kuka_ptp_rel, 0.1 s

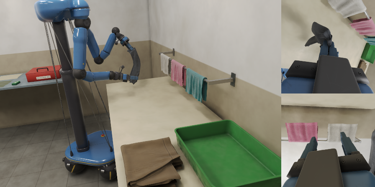R joints -37 -21 100 -82 -36 -102, 460 -91 166, 97 0 -24, -5 98 -21, 70. L joints -7 7 142 13 -112 36, 477 124 393, 56 -27 -79, 21 -87 45, 7. Torso joints 787. Base. Camera 159 -1850 702, 17 92 -36, 97 -21 -7

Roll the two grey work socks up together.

R: PTP_REL {A1 0.40, A2 0.03, A3 -0.57, A4 -1.59, A5 0.89, A6 -2.02}
L: PTP_REL {A1 -0.51, A2 0.38, A3 0.14, A4 -0.19, A5 0.14, A6 1.02}
L: GRIP(0.0)
